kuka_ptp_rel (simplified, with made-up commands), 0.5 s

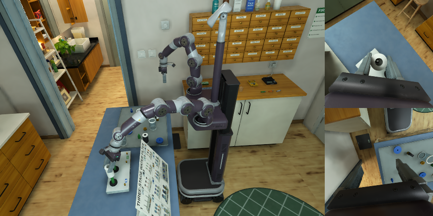R joints 37 0 12 118 0 49 -37, 300 -368 301, 0 0 -100, 0 100 0, 94. L joints 22 67 -3 55 -19 34 -147, 667 476 185, 39 35 -85, 67 -74 0, 41. Torso joints 805. Base. Camera 307 1186 1111, 2 -81 -59, -100 2 -6

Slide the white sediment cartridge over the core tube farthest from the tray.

R: PTP_REL {A1 0.04, A2 -0.04, A3 0.01, A4 0.05, A5 0.01, A6 -0.03, A7 -0.04}
L: PTP_REL {A1 0.26, A2 1.09, A3 -0.55, A4 -1.56, A5 0.69, A6 0.89, A7 -0.97}
L: GRIP(35.5)
